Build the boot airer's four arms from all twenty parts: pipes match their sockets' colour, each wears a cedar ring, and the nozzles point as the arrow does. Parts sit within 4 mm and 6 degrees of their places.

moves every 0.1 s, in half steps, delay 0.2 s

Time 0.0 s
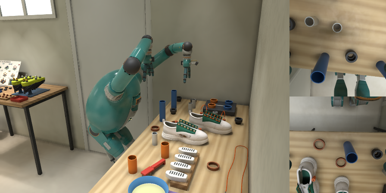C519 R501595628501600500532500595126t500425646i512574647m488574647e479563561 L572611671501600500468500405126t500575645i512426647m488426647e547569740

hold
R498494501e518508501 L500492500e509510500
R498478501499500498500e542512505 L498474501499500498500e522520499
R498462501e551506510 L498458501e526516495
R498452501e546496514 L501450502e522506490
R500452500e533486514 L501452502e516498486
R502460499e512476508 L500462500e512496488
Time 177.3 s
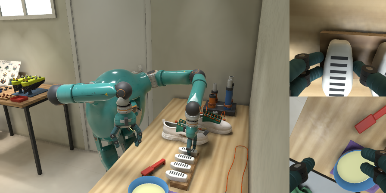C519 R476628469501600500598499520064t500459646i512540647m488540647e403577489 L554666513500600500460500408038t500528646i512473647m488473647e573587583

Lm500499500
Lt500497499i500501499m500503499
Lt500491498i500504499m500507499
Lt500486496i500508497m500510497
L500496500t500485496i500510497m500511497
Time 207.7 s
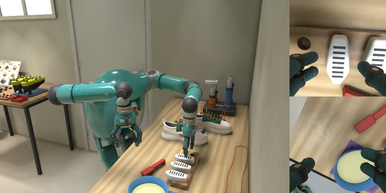C519 R476628469501600500598499520064t500459646i512540647m488540647e404577489 L547655497500600500460501408055t500537645i512465646m488465646e562600570

L499552502
L500544500t500496500i500503500m500503500
L500526500t500500501i500500501m500500501
L500508500i500501500m500500501
Lt500501500m500499500
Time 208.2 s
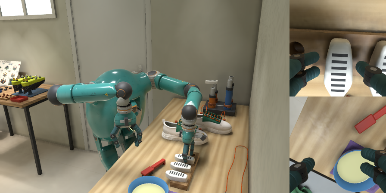C519 R476628469501600500598499520064t500459646i512540647m488540647e403578489 L547665497501600500459501409049t500534645i512467646m488468646e562605570

hold
Lt500495499i500504500m500505499
Lt500495500i500505500
L500500500500498500500t500495500m500505500
Lt500495500i500505500m500505500
L500500500500500500500t500495500i500504500m500504500
L500500500500502500500t500501500i500504500m500505500
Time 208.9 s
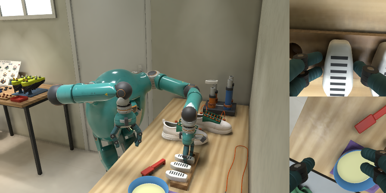C519 R476628469501600500598499520064t500459646i512540647m488540647e403577489 L547666497501600500460501409042t500530645i512471646m488471646e562606570

Lt500501500i500504500m500499500
Li500504500m500499500
Li500504500m500499500
Lt500497500i500501500m500503500
L500498500t500493498i500503499m500506499
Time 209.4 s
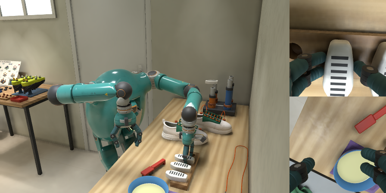C519 R476628469501600500598499520064t500459646i512540647m488540647e403578489 L547666497501600500459501409038t500530646i512476646m488473647e562606570

L500484500t500491498i500504499m500507499
L500466500i500506498m500506498
L500456500t500491498i500507498m500507498
L502454505
L512448529t500490497i500508498m500508498
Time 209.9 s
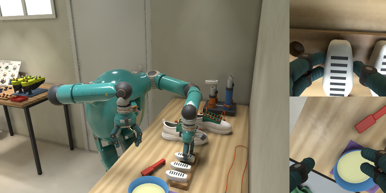C519 R476628469501600500598499520064t500459646i512540647m488540647e403578489 L547662497501600500460500409035t500528645i512477647m488474647e563604570

L523444555
L531442573t500489497m500509498
L534446584t500488497i500509498e556464573
L535448587t500487496i500510497m500510497
L534448589
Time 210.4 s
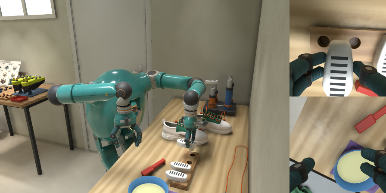C519 R476628469501600500598499520064t500459646i512540647m488540647e403578489 L551648508501600500460500409035t500528645i512477646m488475646e571597580

L536452590
L538456591501500498500
L537462592
L538468595
L538476598
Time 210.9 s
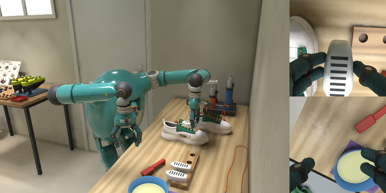C519 R476628469501600500598499520064t500459646i512540647m488540647e403578488 L561634532501600499460500408034t500527645i512478646m488475646e584589603

L538482598
L538484598
L538486598
L540486599
L540488599
